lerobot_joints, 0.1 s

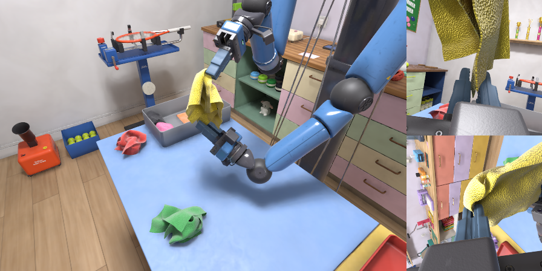R joints -25 6 136 -9 -89 87, 526 -47 381, 79 19 -59, -52 -31 -80, 2. L joints -16 19 39 133 -77 -136, 545 -78 209, 34 -83 44, -93 -38 0, 14. Torso joints 777. Base. Camera 850 402 607, -42 -66 -62, -83 56 -3
{"right_j1.pos": -25.0, "right_j2.pos": 5.9, "right_j3.pos": 136.2, "right_j4.pos": -9.1, "right_j5.pos": -88.5, "right_j6.pos": 86.9, "right_grip.pos": 2, "left_j1.pos": -15.5, "left_j2.pos": 19.1, "left_j3.pos": 39.1, "left_j4.pos": 133.0, "left_j5.pos": -76.5, "left_j6.pos": -136.3, "left_grip.pos": 15, "t1.pos": 777.0, "forward.pos": 0.0, "left.pos": 0.0, "turn_left.pos": 0.0}

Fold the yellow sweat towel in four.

{"right_j1.pos": -25.0, "right_j2.pos": 5.9, "right_j3.pos": 136.2, "right_j4.pos": -9.1, "right_j5.pos": -88.5, "right_j6.pos": 86.8, "right_grip.pos": 5, "left_j1.pos": -15.5, "left_j2.pos": 19.2, "left_j3.pos": 38.9, "left_j4.pos": 133.0, "left_j5.pos": -76.6, "left_j6.pos": -136.4, "left_grip.pos": 0, "t1.pos": 777.0, "forward.pos": 0.0, "left.pos": 0.0, "turn_left.pos": 0.0}
